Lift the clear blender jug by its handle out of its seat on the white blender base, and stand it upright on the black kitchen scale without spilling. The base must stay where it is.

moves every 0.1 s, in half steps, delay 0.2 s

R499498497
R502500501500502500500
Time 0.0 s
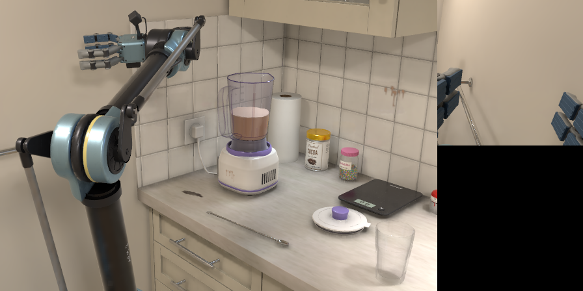C519 R414563606401507490489488599120

R511502502499504497500
R526506506499508495500
R544508512496512491490
R564512517495518488500
R581516520493524484485
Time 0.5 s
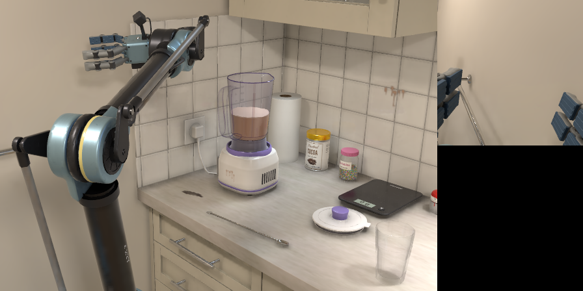C519 R418564607401509494493489599118

R594520525492528482500
R599522528493528480482
R602522527493528480500
R602522524493530480480
R603522525493530480500
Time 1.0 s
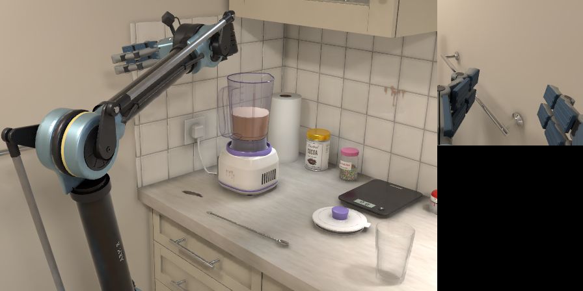C519 R441569613404524514513495599084

R603522525493530480481
R604522528491530479500
R603522525491530479485
R605522526491530479500
R605522526493530480492
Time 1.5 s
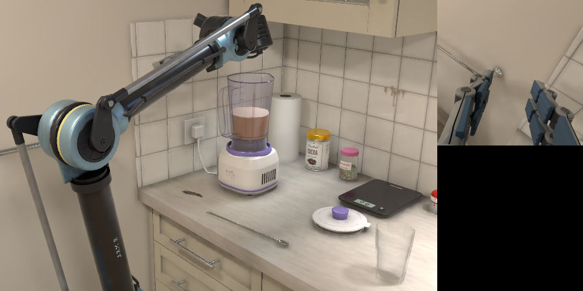C519 R469575620416540536538497592051

R605522526493530480500
R605522526491530479500
R603522525490530481500
R601520526492530482500
R591518523494526483500
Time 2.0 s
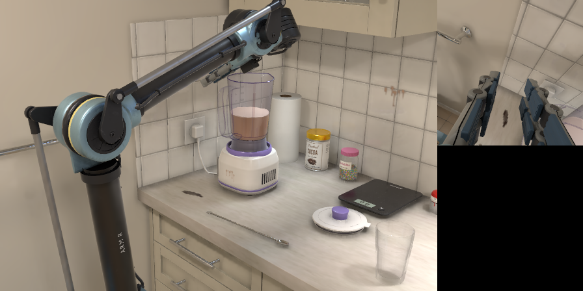C519 R496581627435556552560495580036

R575514518496522484500
R555510513495516488500
R534506508498512492500
R519504504
hold
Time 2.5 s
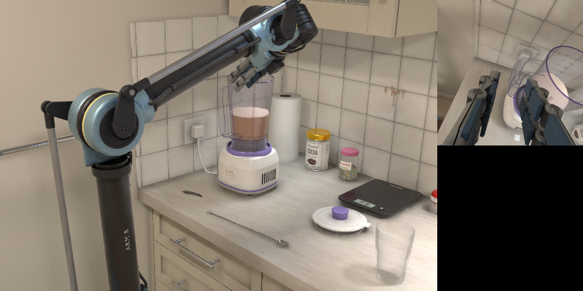C519 R516585632453566559572491568036

hold
hold
hold
hold
hold
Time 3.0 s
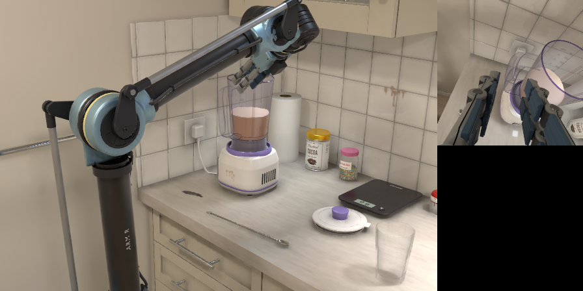C519 R517586632455566560574490567036

R497494498
hold
R497496498
hold
hold
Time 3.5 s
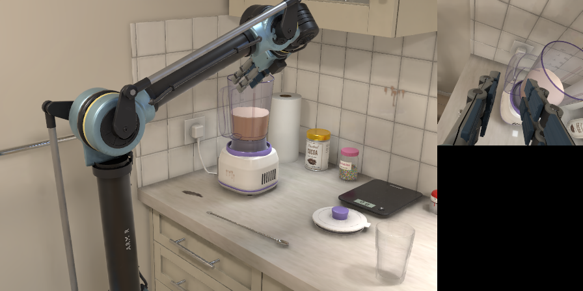C519 R517585632455566560574490567036

R497506501
R498516508499500497500
R493534519496500495500
R490548529494498494500
R481560537491496492500
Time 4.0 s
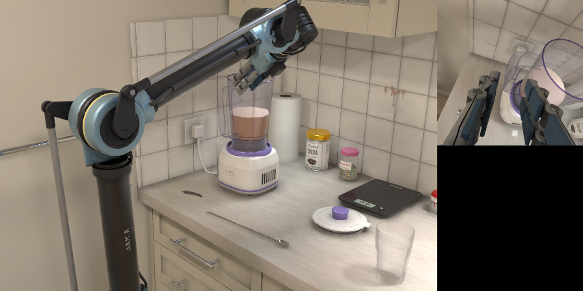C519 R517587633455567560574490567036

R474566545490494489500
R465564549492496491500
R464558546
R464548542
R469542537
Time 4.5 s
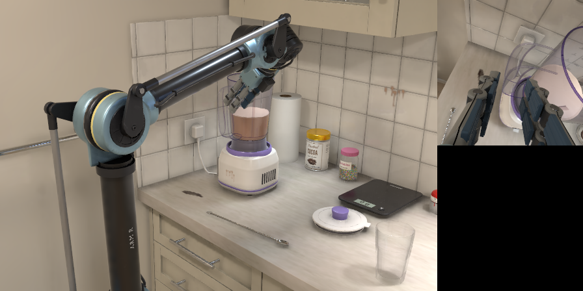C519 R511604644458574553570490570036

R470536531
R476530525
R479522520
R484518516
R488510509
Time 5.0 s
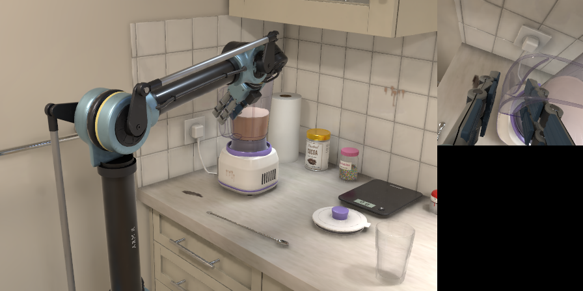C519 R504614653458574553571489570036

R494506506
hold
hold
hold
R497498498500500500464
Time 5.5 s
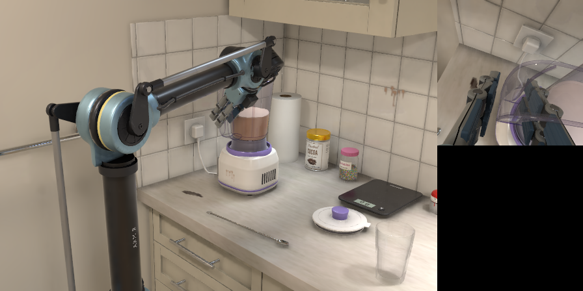C519 R502617656458574553571489570036

hold
hold
hold
hold
hold
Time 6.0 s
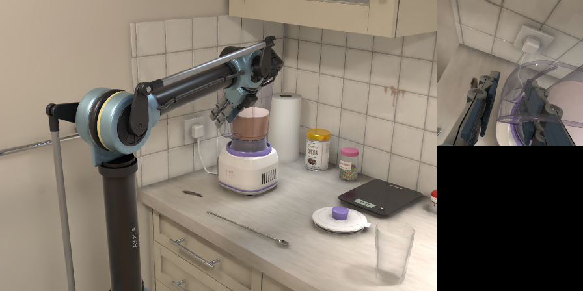C519 R502617655458574553571490570036

hold
hold
R498494499
R498490499501500498500
R497482498505500496500
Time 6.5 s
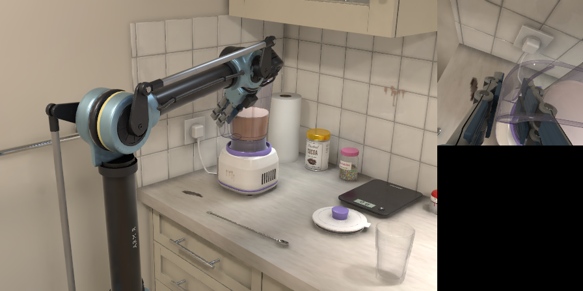C519 R502617656459574553571489570026

R498472496508498493500
R498464496
R499456497505500496500
R498458496
R500460496
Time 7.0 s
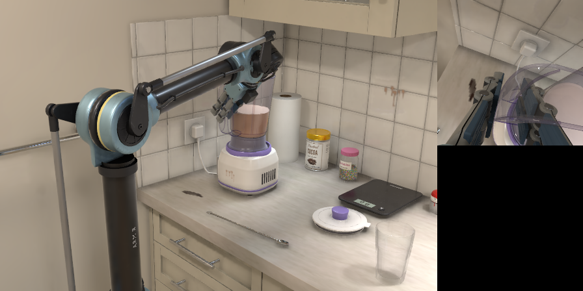C519 R502613656459574554570488570026

R500472496
hold
hold
hold
R505492496509500492500
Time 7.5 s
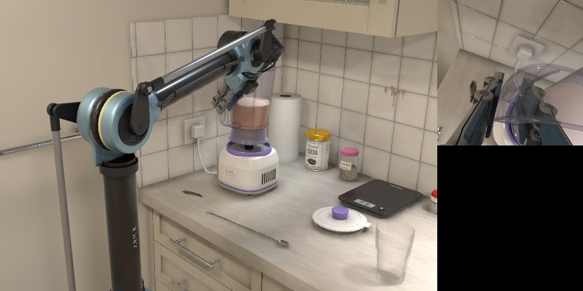C519 R502608655459574554570488570026

R513492494511500490500
R527490490
R538490487507502492500
R555490486508504491500
R570492483508508491500
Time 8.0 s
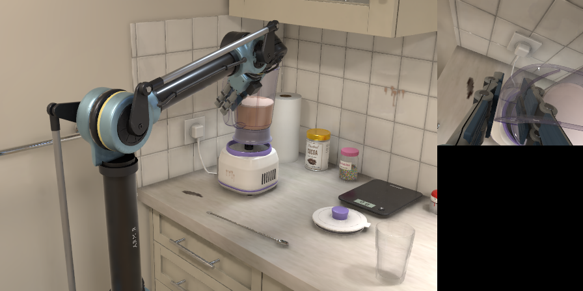C519 R506608655460573555570486570026

R589494482505514491500
R600496484504520493500
R607500488506526494500
R608504493507532492500
R603508498505536491500
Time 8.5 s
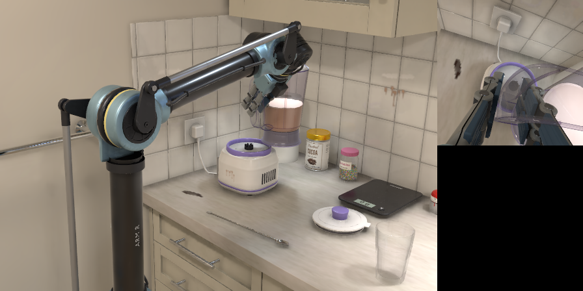C519 R527608651468574559578485561026

R594508502504540493500
R588512505504540493500
R583514509505538491500
R580516510505538491500
R580516510504538493500
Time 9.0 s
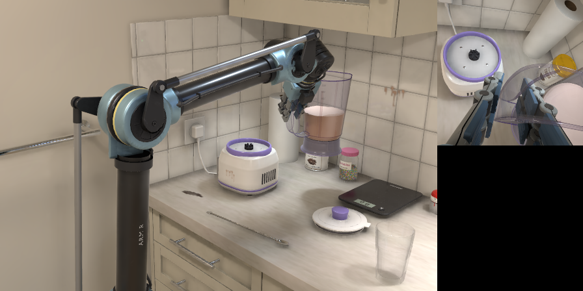C519 R552613652489574566594485532026

R579522511504540493500
R581526512503540490500
R581530512503538490500
R585536510502536492500
R581542508501532491500
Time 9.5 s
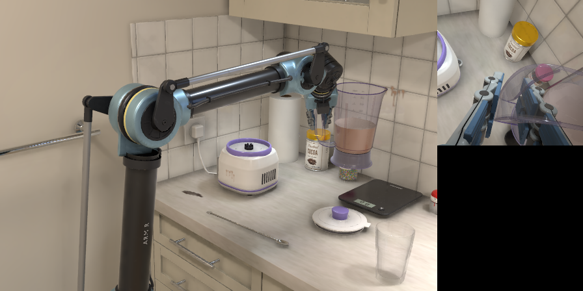C519 R574620655513573567599485497026

R572544503501526491500
R557544498499516490500
R544542491498508492500
R531534490
R522528490
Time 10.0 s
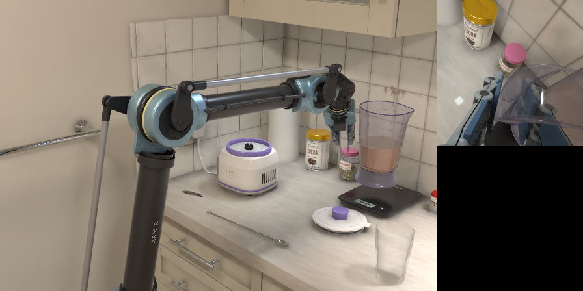C519 R593633657527573563596486475026

R510516494
R504506493
R500498496
R499494495
R498492496496500491500
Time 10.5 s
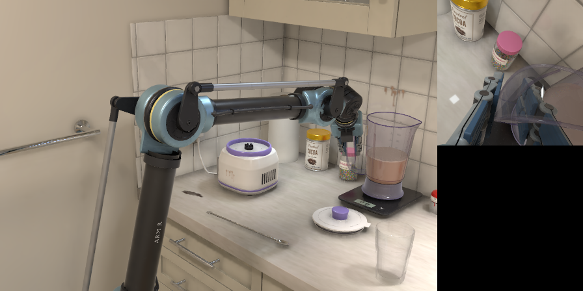C519 R597640656527573563596486474026

R496490495494500490500
R498490496494500490500
hold
hold
R498490496496500491500
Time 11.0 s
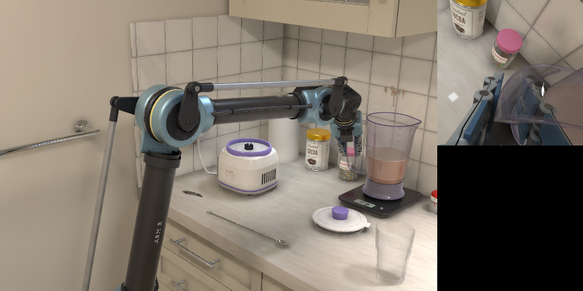C519 R597641656528574561595485474026

hold
R498492496
R498498496
R498502496
R498502496
